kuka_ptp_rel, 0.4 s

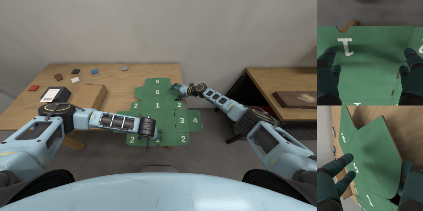R joints 52 28 -71 51 121 -32 107, 648 -111 894, 47 67 -58, -33 -47 -82, 56, tips 19 -36 131, 19 36 131, -19 36 131, -19 -36 131. L joints 61 28 -104 117 44 -81 7, 327 49 874, 18 1 -98, 0 100 1, 112, tips 18 66 131, 19 -66 131, -19 -64 131, -19 65 131. Torso joints 805. Base. Head 0 56. Camera 126 0 1493, 56 0 -83, 0 -100 0

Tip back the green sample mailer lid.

R: PTP_REL {A1 -0.01, A2 -0.04, A3 -0.04, A4 0.01, A5 -0.03, A6 0.06, A7 0.05}
R: GRIP(55.7)
L: PTP_REL {A1 -0.94, A2 -11.78, A3 -8.45, A4 -8.75, A5 -27.76, A6 -7.26, A7 12.00}
